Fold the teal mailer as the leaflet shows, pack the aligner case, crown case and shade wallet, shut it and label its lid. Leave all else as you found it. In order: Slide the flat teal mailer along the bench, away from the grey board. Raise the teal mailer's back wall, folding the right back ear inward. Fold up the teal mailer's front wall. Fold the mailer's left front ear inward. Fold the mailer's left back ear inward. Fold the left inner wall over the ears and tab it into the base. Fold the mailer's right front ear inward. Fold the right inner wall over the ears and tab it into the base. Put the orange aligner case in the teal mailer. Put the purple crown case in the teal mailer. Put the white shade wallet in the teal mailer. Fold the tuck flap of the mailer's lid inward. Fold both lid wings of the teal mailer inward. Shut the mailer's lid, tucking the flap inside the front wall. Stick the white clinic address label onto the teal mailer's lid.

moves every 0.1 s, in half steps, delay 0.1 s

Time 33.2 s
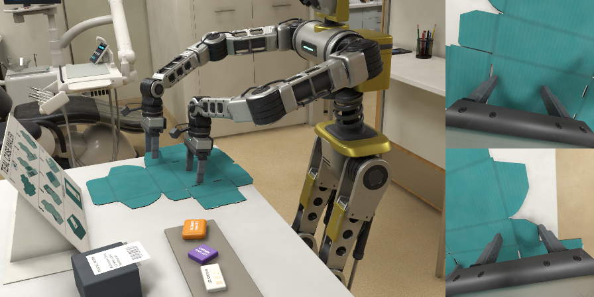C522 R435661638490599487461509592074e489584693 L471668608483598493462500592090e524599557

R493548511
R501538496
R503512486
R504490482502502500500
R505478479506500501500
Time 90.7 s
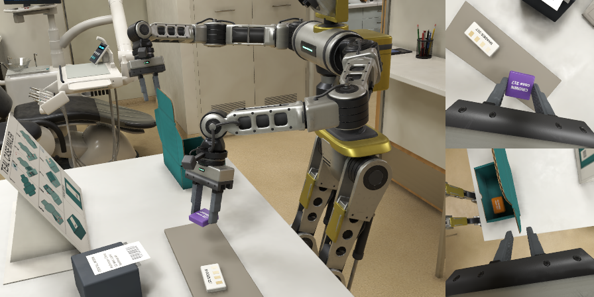C522 R439617648514595472407503464029e490576704 L484649511482597483431500573049e566588515

L512492614502510499500
L510492613502510499500
L510490613500510500500
L512490614500510500500e466502514
L512490614500510500500e458500519
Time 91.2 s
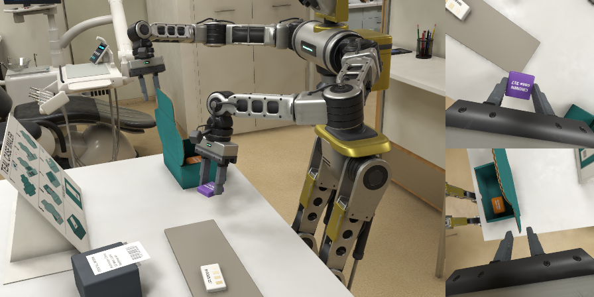C522 R439617648514595472407503464029e490576704 L487646541481597485438500579049e562589517

L510490611500510500500e451504525
L502492612502510500500e443502532
L492494609502512499500
L479494604500512498500
L466496601500510500500
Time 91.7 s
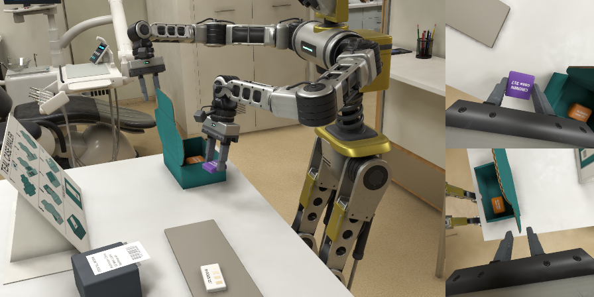C522 R439617648514595472407503464029e490576704 L489644571479597487446500584049e548590525

L452498599500510500500
L442500597502510500500
L436502594502510500500
L436502594500512502500e441496591
L436502594500512502500e449492593
